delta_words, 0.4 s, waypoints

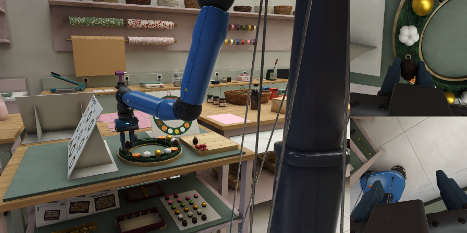R 710 255 1302, 0 100 0, 100 0 9, 94. L -216 380 1019, 0 100 0, 91 0 40, 28. Base. Camera 466, 0 24 97, 100 1 0

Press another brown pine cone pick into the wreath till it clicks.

R right 0 L down 31 tipaway 0 close 28 B500500500
